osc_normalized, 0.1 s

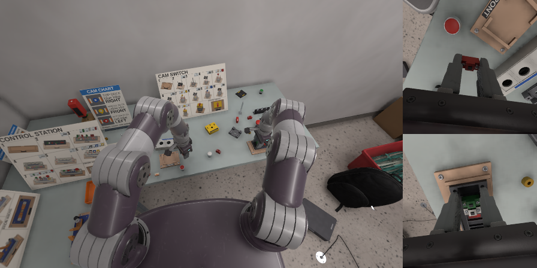R 496 -392 40, 1 -1 -100, 99 11 1, 33. L 458 27 75, 0 0 -100, 87 50 0, 27. Base. Camera 15 -11 894, 56 -7 -82, -12 -99 0

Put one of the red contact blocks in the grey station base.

[0.001, 0.000, 0.053, 0.000, 0.000, 0.000, 0.30, 0.000, 0.000, 0.000, 0.000, 0.000, 0.000, 1.00, 0.000, 0.000, 0.000]
